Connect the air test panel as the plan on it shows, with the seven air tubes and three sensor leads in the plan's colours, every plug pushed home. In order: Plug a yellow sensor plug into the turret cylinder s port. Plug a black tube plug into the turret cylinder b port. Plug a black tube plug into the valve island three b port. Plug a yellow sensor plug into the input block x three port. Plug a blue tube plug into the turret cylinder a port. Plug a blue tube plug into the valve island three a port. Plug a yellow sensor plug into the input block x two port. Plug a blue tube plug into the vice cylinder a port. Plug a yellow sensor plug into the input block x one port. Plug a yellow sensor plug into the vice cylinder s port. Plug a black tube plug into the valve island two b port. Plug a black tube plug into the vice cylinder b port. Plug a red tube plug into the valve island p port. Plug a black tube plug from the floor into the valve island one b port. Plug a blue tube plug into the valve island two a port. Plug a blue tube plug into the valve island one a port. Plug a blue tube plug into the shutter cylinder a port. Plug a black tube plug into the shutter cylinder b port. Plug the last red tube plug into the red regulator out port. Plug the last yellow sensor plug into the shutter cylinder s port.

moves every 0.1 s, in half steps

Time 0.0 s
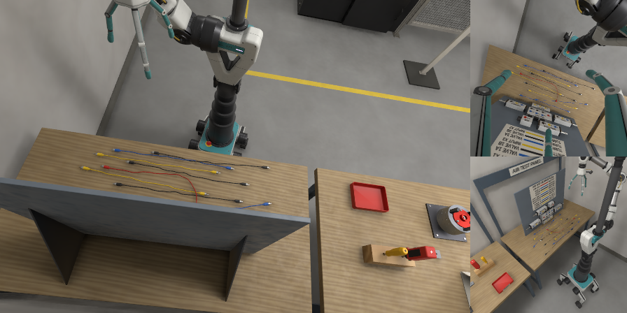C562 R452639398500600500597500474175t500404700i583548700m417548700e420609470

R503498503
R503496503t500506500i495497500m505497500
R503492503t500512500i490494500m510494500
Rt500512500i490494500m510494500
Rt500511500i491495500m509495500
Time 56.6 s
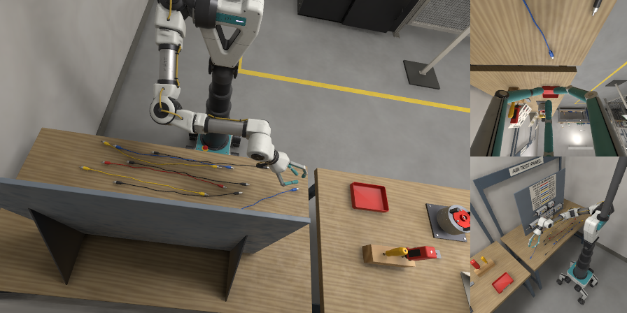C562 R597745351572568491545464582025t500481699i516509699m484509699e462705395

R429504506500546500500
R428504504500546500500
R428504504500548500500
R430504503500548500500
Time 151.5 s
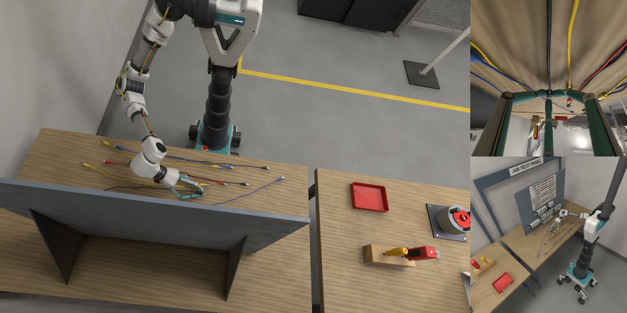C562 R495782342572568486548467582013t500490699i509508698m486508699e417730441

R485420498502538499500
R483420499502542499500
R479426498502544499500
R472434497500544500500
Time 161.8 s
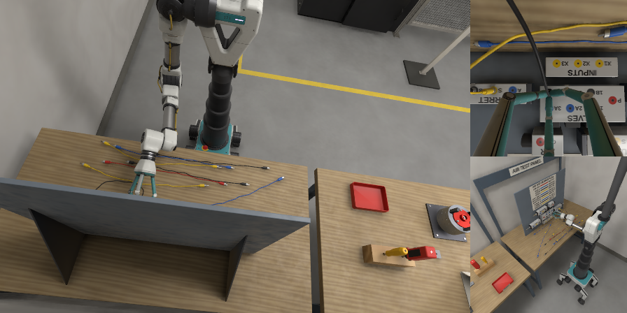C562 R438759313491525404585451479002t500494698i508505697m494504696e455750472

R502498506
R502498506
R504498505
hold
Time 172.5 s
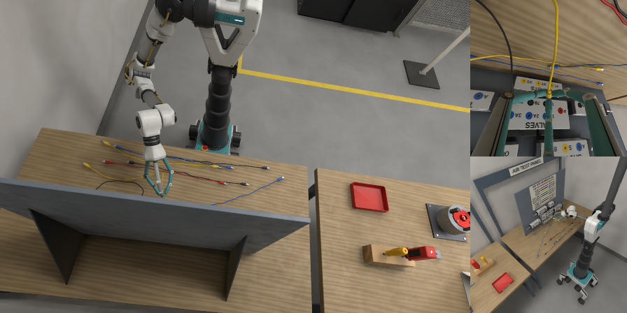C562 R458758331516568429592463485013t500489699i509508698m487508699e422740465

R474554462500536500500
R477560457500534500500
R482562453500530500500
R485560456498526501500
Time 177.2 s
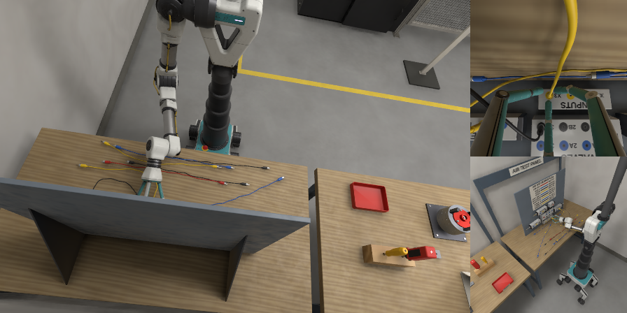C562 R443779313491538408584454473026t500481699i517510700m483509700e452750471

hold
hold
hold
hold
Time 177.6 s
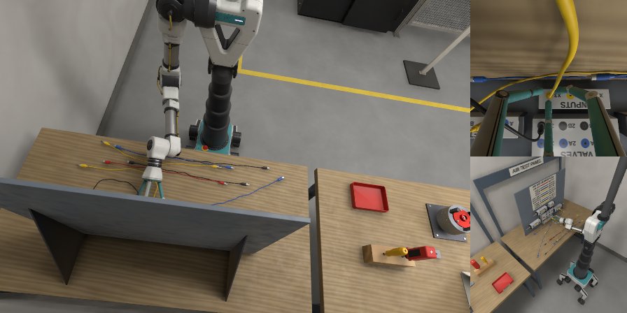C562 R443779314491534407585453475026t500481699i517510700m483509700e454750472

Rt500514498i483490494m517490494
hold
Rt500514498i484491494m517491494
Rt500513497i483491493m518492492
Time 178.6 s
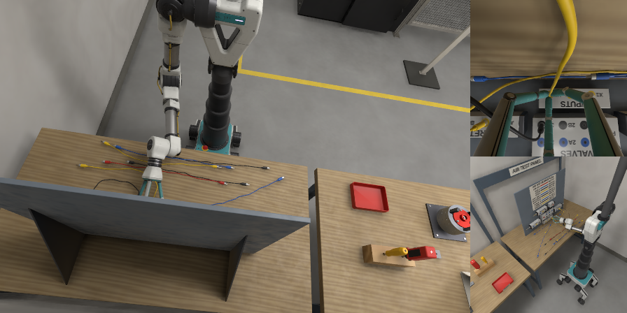C562 R443779314491534406585453475003t500494699i508505697m492505697e455750472

R503496497
R503494495
R504494491
R502494485500500500500
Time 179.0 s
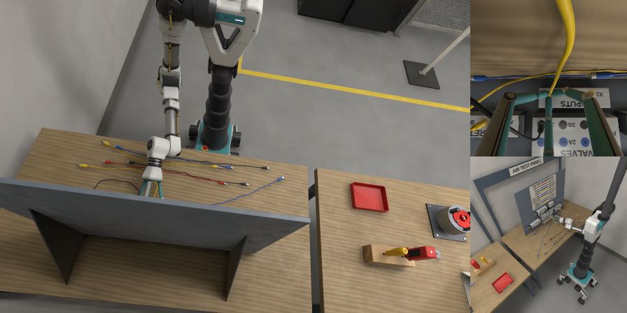C562 R443779314491534407585453475003t500494699i509504697m493504696e454750472

R501496481
R502496479
R502496477
R501498473
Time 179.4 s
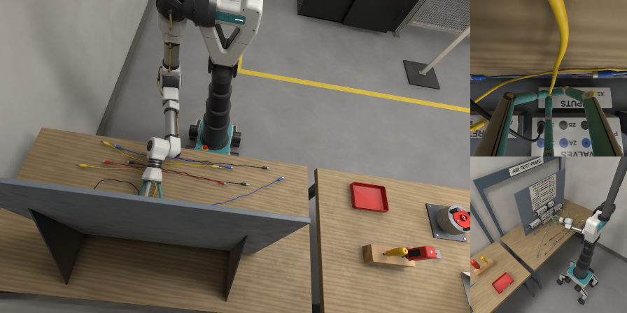C562 R443778312491534407584453474003t500494699i510504697m494504695e455750470

hold
hold
hold
R503498489
R503500497
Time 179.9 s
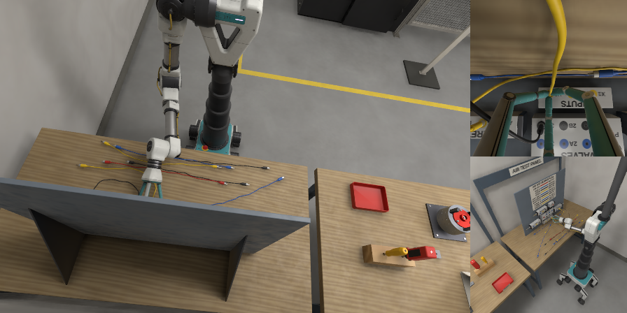C562 R443778312491534407584453474003t500494698i510503697m494504695e454750469

R503500503
R504500507
R504500507
hold
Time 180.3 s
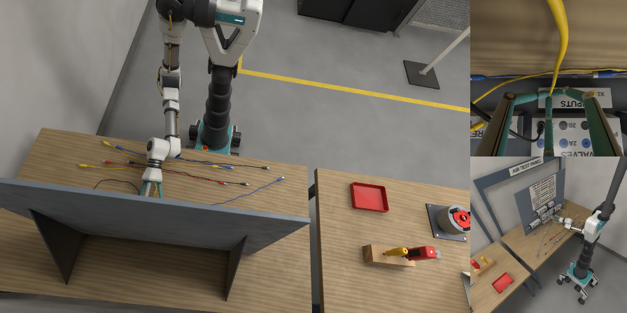C562 R443778313491534406584453475003t500494699i509504697m493504696e455750471

R504498505
hold
hold
Rt500490501i504503503m493503504
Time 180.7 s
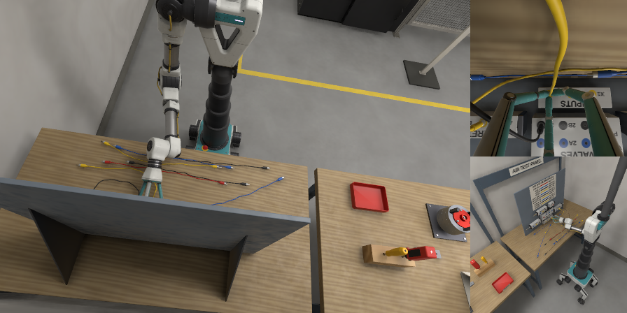C562 R443778313491534406584453475003t500494699i509504697m493504696e455750471

R504498507t500484501i509506503m488506504
R504494522t500483501i510507503m486507505
R505488538t500494501i505504501m492504502
R507482560t500502500i500500499m500500499
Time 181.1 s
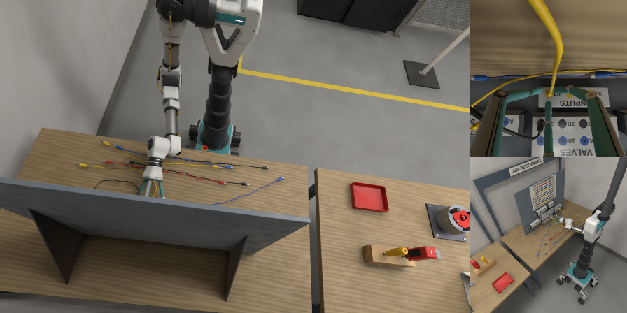C562 R443778315491534407584453475030t500478700i518510700m481510701e454750474

R509474574502500499500m503499499
R508458579512500499500e455492567
R509442576522502498500e428486547
R514432563532506497500e427486513
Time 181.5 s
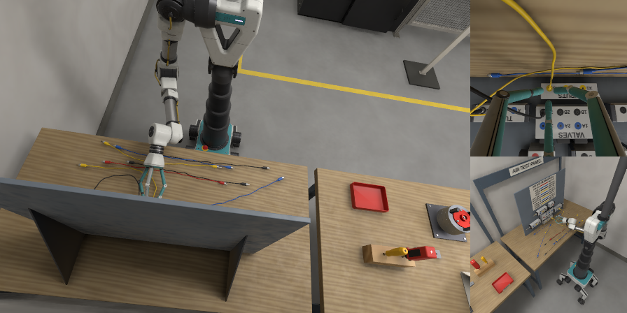C562 R444772329491540409584454471026t500481700i517510699m483510700e448749485

R521434550536510496500e455492480
R528448532534520496500e515504456
R536466517526532497500e570514445
R541484505518540497500e608518442
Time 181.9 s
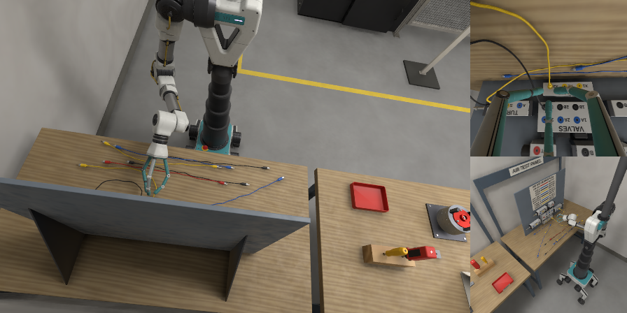C562 R447765336485555418580458458025t500481700i517510699m483510700e448749480

R543494496510546499500e621514443
R542500494508546500500e621506443
R541500492506546500500
R541500492506546500500
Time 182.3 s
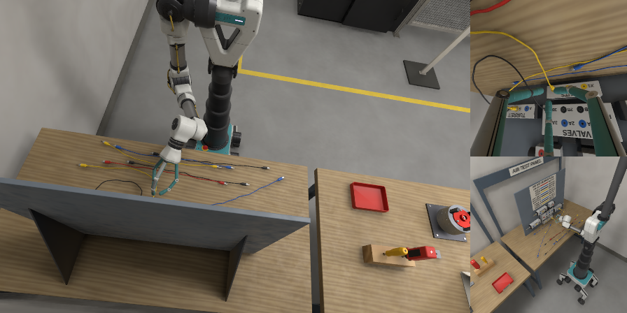C562 R453765336464561430563461433025t500481700i517510699m483510700e468751470

R541502490506548500500
R541502490506546498500
R541502490506546498500e565476428
R539502491504546499500e542474421
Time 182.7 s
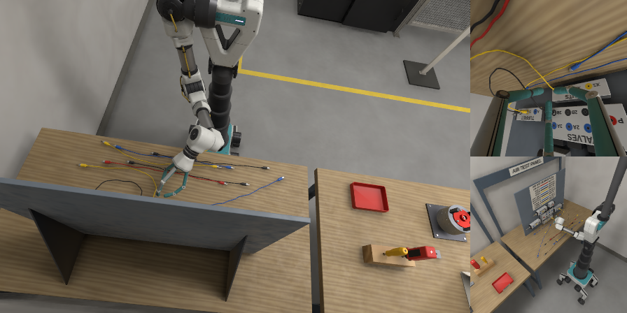C562 R459766335447564445542464417025t500481700i517510699m483510700e484747459

R538502489504546499500e526472416
R537504485505546496500e524468408
R538506479505546496500e522460400
R540516466505546495500e525448389
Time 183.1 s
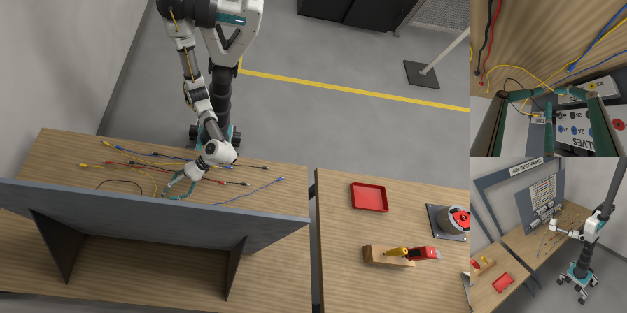C562 R464767333435566463517466408025t500481700i517510699m483510700e488742444

R540526449503544495500e532434385
R534534436503534495500e528430388
R526536432501522498500e513432399
R516530446501510498500e500448425
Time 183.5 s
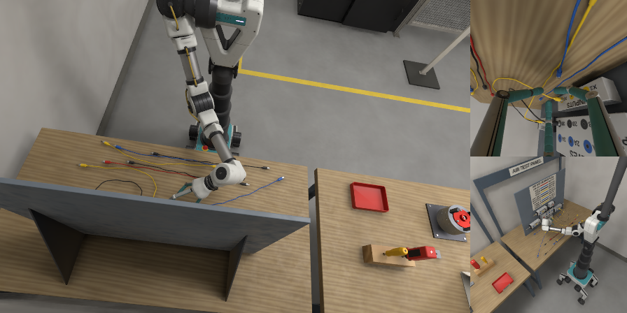C562 R470773324429568480496467406025t500481700i517510699m483510700e493731425

R509522464e497466453
R505512482
R504504491
hold
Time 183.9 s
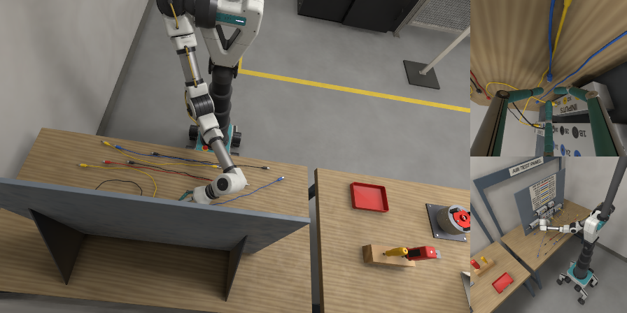C562 R470776319429568481494467406025t500481700i517510699m483510700e493726419

hold
hold
hold
hold
R496512501500502500500m501499500
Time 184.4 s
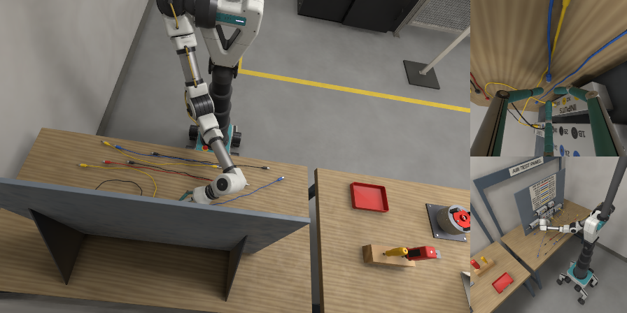C562 R471776319430568481494467406025t500481700i517510699m483510700e492726418

R494526500t500507498i493496498m509495497
R491540498t500502500i499499501m502499500
R493544498500502500500t500503499i496498499m505497498
R497536497t500510496i488493495m513492495
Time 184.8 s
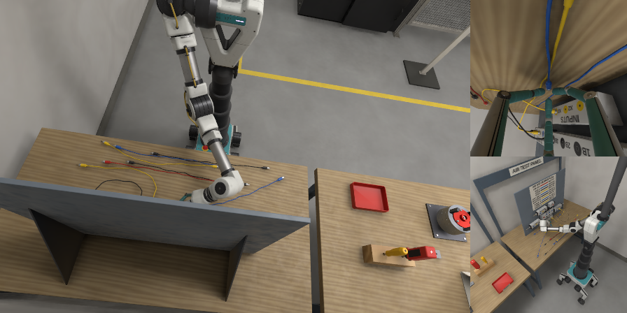C562 R469782319429568482493468406017t500485699i514508699m488507699e492725417

R500522494498498501500t500500501i500500501m498501501
R504512491
R506508490500496500500t500494503
R504508493t500497501
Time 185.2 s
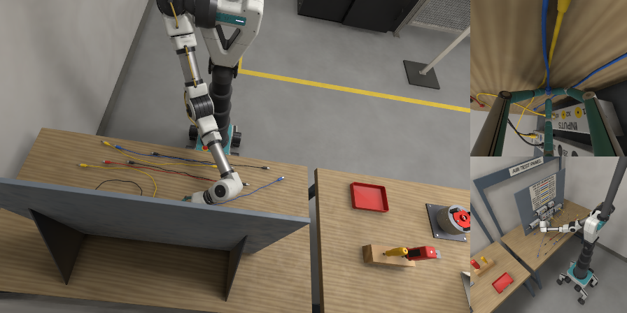C562 R469786317429568481494467406017t500485700i513507700m487507699e492724416

R503508497500498500500t500499500
R502506501
hold
Ri502500500
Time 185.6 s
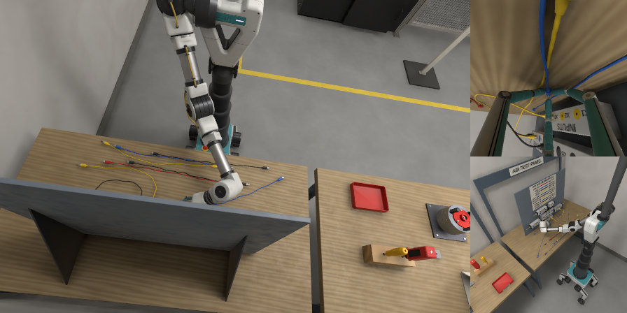C562 R469787316429568480495467406017t500485699i512508699m486508700e492723415

R501504502
Rt500499500
Ri503500500
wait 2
Rt500498501i503500501
hold
Ri504500501
hold
Rt500514497i483489493
hold
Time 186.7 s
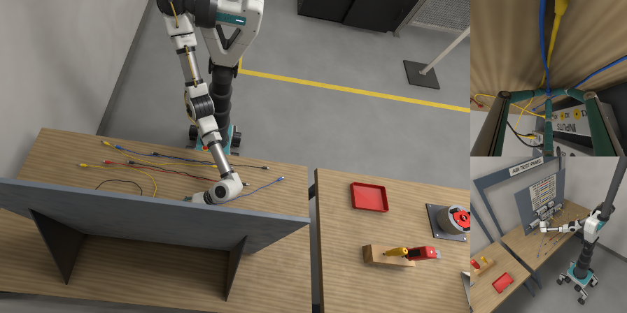C562 R469787316429568480495467406014t500487699i511507698m486508700e492723415

Rt500510498i486491494
Rt500507499i492487495
Ri496486496
Rt500508498
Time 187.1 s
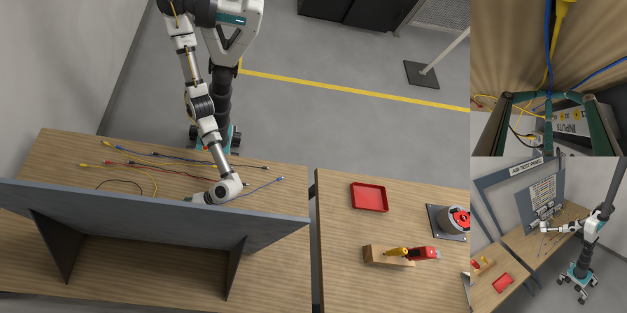C562 R469787316430568480495467406012t500489700i506509697m486508700e493723415

Ri496487497
Rt500509497i496488497
hold
hold
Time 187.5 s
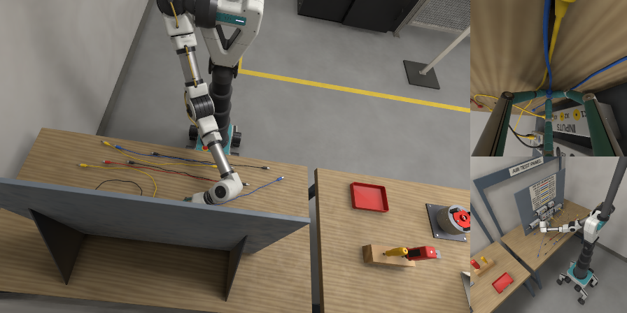C562 R469787316430568480495467406012t500489700i507509698m486508700e492723415

R501498502
R501494502
R501486502
R501478504
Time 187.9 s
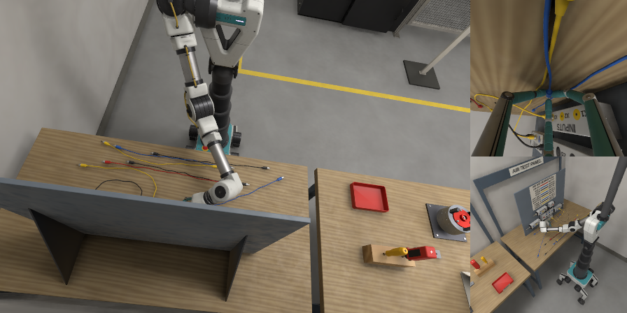C562 R469786316430568480495467406012t500489700i507508698m486508700e492724415

R501476504
R501480502e491502498
R501486502e488500493
Re488498493
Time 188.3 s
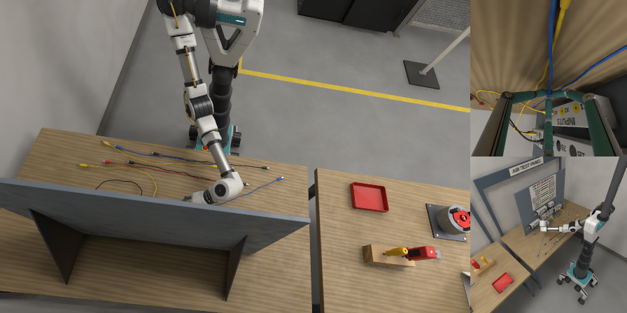C562 R469783316430568480495467406012t500489700i507508698m486508700e491725416

hold
hold
R502496501
hold
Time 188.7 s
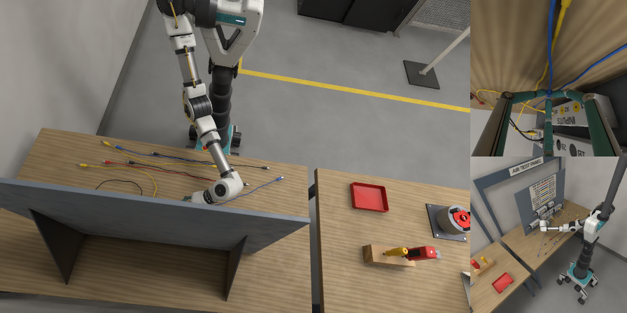C562 R469783316430568480495467406012t500489700i507508698m486508700e490724415

R502496501
hold
hold
R502494501
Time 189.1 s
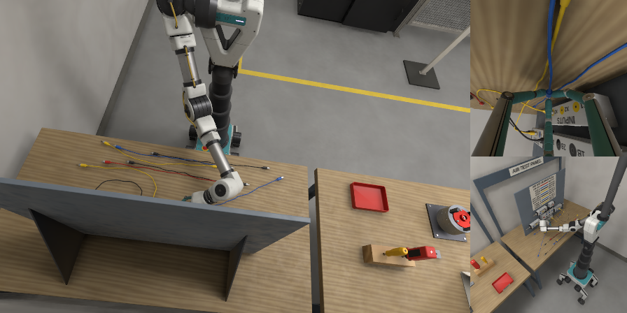C562 R469783316430568480495467406012t500489700i507508698m486508700e490724415

R501490504
R500476508
R497460518500498500500
R489442541500494500500
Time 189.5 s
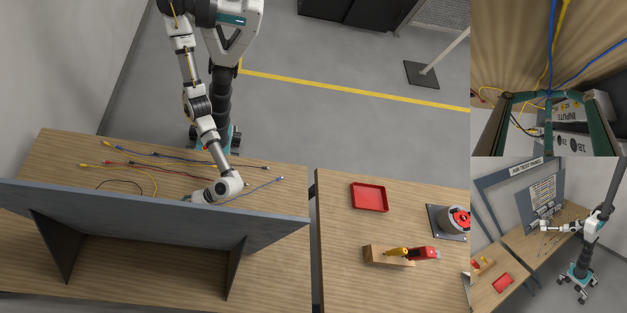C562 R469780317430568480495467406012t500489700i507508698m486508700e490726417

R477432565500492500500
R458422572
R439414565
R424412547501500502500
